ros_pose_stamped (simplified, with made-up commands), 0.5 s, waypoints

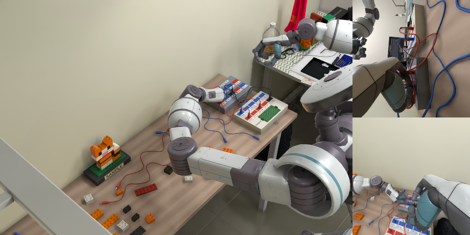R 636 -399 271, 0 58 -82, 100 1 0, 6, tips 24 39 134, 26 78 135, 9 54 92. L 818 -281 52, 50 -61 -61, 70 70 -12, 0, tips 22 -45 133, 27 -69 137, 9 -56 79. Camera -244 1157 1560, 50 -54 -68, -74 -67 -1
right_pose: {position: {x: 0.6359, y: -0.3993, z: 0.2714}, orientation: {x: -0.671, y: -0.678, z: -0.213, w: 0.213}}
right_gripper: {position: 0.0060}
right_thumb: {thumb_x: 0.0245, thumb_y: 0.0395, thumb_z: 0.1336}
right_index: {index_x: 0.0265, index_y: 0.0775, index_z: 0.1352}
right_middle: {middle_x: 0.0089, middle_y: 0.0544, middle_z: 0.0923}
left_pose: {position: {x: 0.8178, y: -0.2813, z: 0.0523}, orientation: {x: 0.319, y: 0.839, z: -0.217, w: 0.383}}
left_gripper: {position: 0.0000}
left_thumb: {thumb_x: 0.0224, thumb_y: -0.0446, thumb_z: 0.1332}
left_index: {index_x: 0.0271, index_y: -0.0686, index_z: 0.1370}
left_middle: {middle_x: 0.0088, middle_y: -0.0555, middle_z: 0.0792}

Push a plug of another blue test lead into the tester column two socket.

right_pose: {position: {x: 0.6359, y: -0.3990, z: 0.2718}, orientation: {x: -0.671, y: -0.678, z: -0.213, w: 0.213}}
right_gripper: {position: 0.0064}
right_thumb: {thumb_x: 0.0244, thumb_y: 0.0396, thumb_z: 0.1336}
right_index: {index_x: 0.0258, index_y: 0.0769, index_z: 0.1353}
right_middle: {middle_x: 0.0089, middle_y: 0.0544, middle_z: 0.0925}
left_pose: {position: {x: 0.8187, y: -0.2808, z: 0.0541}, orientation: {x: 0.319, y: 0.838, z: -0.219, w: 0.385}}
left_gripper: {position: 0.0077}
left_thumb: {thumb_x: 0.0244, thumb_y: -0.0391, thumb_z: 0.1332}
left_index: {index_x: 0.0264, index_y: -0.0790, index_z: 0.1352}
left_middle: {middle_x: 0.0088, middle_y: -0.0541, middle_z: 0.0926}
